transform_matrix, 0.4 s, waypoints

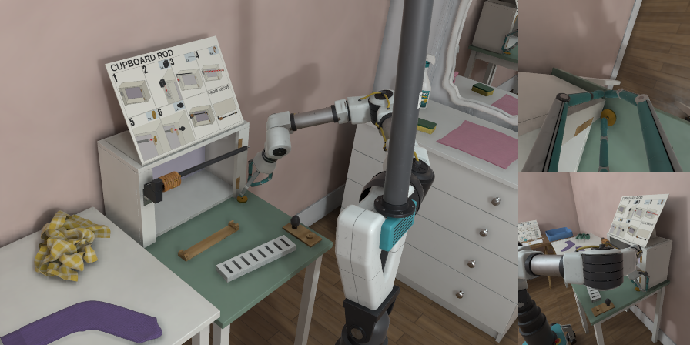R 669 -356 41, 47 -17 -86, -81 30 -50, 36, tips 0 -6 200, 5 4 200, -52 31 200. Base. Camera -282 939 1133, 49 -68 -54, -79 -61 7
matrix: -0.343 -0.812 0.472 0.669 -0.939 0.297 -0.171 -0.356 -0.001 -0.502 -0.865 0.041; gripper: 0.036; thumb: 0.000 -0.006 0.200; index: 0.005 0.004 0.200; middle: -0.052 0.031 0.200
base: 0.000 0.000 0.000

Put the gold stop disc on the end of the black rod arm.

matrix: -0.342 -0.815 0.468 0.667 -0.940 0.295 -0.173 -0.356 0.003 -0.498 -0.867 0.027; index: 0.005 0.003 0.200
base: 0.000 -0.001 0.000
